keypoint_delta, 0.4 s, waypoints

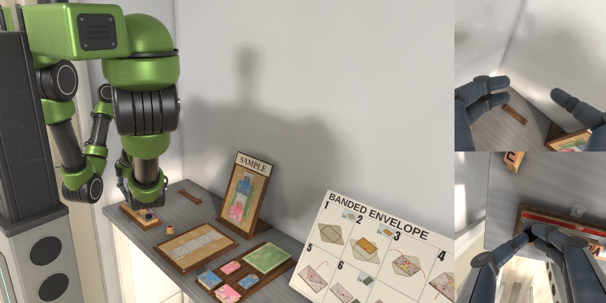R -393 671 1251, 1 100 -1, 88 -1 -48, 5, tips 0 -11 146, 12 11 147, -12 11 148. L -260 364 1386, 51 56 66, 86 -40 -32, 51, tips 0 34 131, 12 -33 133, -12 -33 133. Base. Camera 727, 0 36 93, 100 0 0

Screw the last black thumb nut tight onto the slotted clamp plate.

R500501499508500504489500497t500499497i500502498m500502497 L500500500496502502504499499t500500500i500500500m500500500 B500500500
